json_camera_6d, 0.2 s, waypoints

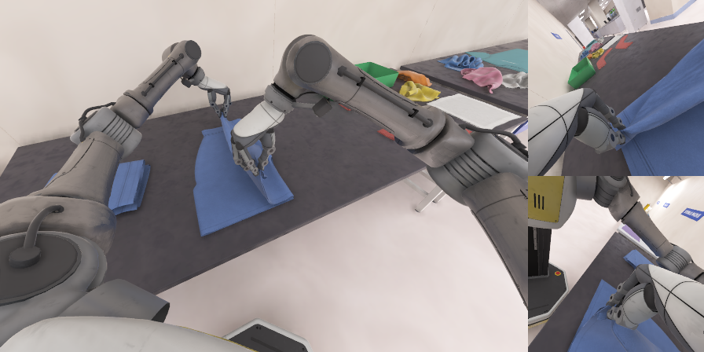R -19 -19 464, 4 69 73, -94 28 -21, 0, tips 17 40 134, 25 53 135, 5 57 136, -11 51 132. L -165 -253 798, 3 69 72, -93 28 -23, 0, tips 17 -39 135, 26 -56 136, 2 -54 135, -11 -50 131. Base. Head 20 46. Camera 485, 0 -69 -72
{"right": {"position": [-0.019, -0.019, 0.464], "rotation": [0.348, 0.674, -0.652, -0.937, 0.277, -0.214], "gripper": 0.000, "thumb": [0.017, 0.040, 0.134], "index": [0.025, 0.053, 0.135], "middle": [0.005, 0.057, 0.136], "ring": [-0.011, 0.051, 0.132]}, "left": {"position": [-0.165, -0.253, 0.798], "rotation": [0.364, 0.668, -0.649, -0.931, 0.281, -0.232], "gripper": 0.000, "thumb": [0.017, -0.039, 0.135], "index": [0.026, -0.056, 0.136], "middle": [0.002, -0.054, 0.135], "ring": [-0.011, -0.050, 0.131]}, "base": [0.000, 0.000, 0.000], "head": [0.350, 0.800]}

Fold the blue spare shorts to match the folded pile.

{"right": {"position": [-0.038, -0.001, 0.469], "rotation": [0.355, 0.671, -0.651, -0.930, 0.322, -0.175], "gripper": 0.000, "thumb": [0.023, 0.083, 0.110], "index": [0.019, 0.030, 0.123], "middle": [0.005, 0.041, 0.128], "ring": [-0.011, 0.051, 0.132]}, "left": {"position": [-0.172, -0.248, 0.800], "rotation": [0.370, 0.667, -0.647, -0.926, 0.318, -0.202], "gripper": 0.000, "thumb": [0.023, -0.084, 0.110], "index": [0.018, -0.028, 0.122], "middle": [0.006, -0.041, 0.128], "ring": [-0.011, -0.052, 0.132]}, "base": [0.000, 0.000, 0.000], "head": [0.349, 0.799]}
